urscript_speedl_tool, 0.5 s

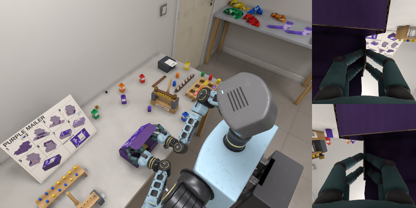R -9 994 673, -73 17 66, -67 -6 -74, 0, tips 19 -7 131, 19 7 131, -19 7 131, -19 -7 131. L -122 993 522, -84 18 52, -51 5 -86, 0, tips 18 9 131, 19 -6 130, -19 -8 131, -19 6 131. Base. Camera 1117, 2 75 66, 100 -2 0

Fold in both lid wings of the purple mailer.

speedl(in_tool([0.025, -0.002, -0.012, -0.05, -0.27, 0.00]), a=5) # right
rq_move(255) # right
set_thumb([0.000, 0.000, 0.000]) # right
set_index([0.000, 0.000, 0.000]) # right
set_middle([0.000, 0.000, 0.000]) # right
set_ring([0.000, 0.000, 0.000]) # right
speedl(in_tool([0.024, 0.003, -0.010, 0.05, -0.27, 0.00]), a=5) # left
rq_move(255) # left
set_thumb([0.000, 0.000, 0.000]) # left
set_index([0.000, 0.000, 0.000]) # left
set_middle([0.000, 0.000, 0.000]) # left
set_ring([0.000, 0.000, 0.000]) # left
set_base([0.000, 0.000, 0.000])
